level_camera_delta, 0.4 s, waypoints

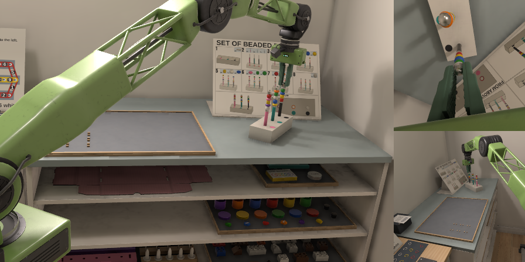R 335 426 1631, 0 100 0, -88 0 48, 12. Base. Camera 579, 3 35 94, 100 -8 0

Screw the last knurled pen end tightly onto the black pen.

R500500500500501500515 B500500500
